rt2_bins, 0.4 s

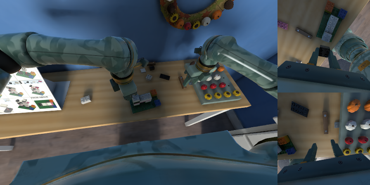R 421 -313 92, 0 0 -100, 15 -99 0, 46. L 367 14 148, 0 0 -100, -95 -30 0, 30. Base. Camera 166 -9 529, 47 -6 -88, -13 -99 0

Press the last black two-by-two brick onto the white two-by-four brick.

0 128 128 128 128 128 128 147 135 84 126 128 128 103 254 128 128 128
